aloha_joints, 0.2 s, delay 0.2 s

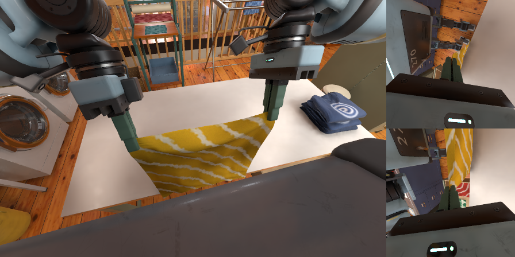R joints 138 53 -96 116 138 -104 153, 327 -228 1088, -53 8 -85, 85 10 -52, 2. L joints 123 26 -79 107 133 -101 0, 327 64 1083, -52 -5 -85, 85 0 -52, 2. Torso joints 415. Base. Head -14 55. Camera 179 -17 1311, 56 -14 -82, -24 -97 0
[2.142, 0.446, -1.371, 1.866, 2.318, -1.758, 0.008, 0.02, 2.404, 0.931, -1.673, 2.016, 2.412, -1.824, 2.678, 0.02, 0.415, 0.000, 0.000, 0.000, -0.245, 0.962]

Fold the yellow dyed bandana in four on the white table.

[2.167, 0.408, -1.404, 1.707, 2.234, -1.818, -0.118, 0.00, 2.408, 0.860, -1.703, 1.857, 2.325, -1.838, 2.570, 0.00, 0.415, 0.000, 0.000, 0.000, -0.244, 0.961]
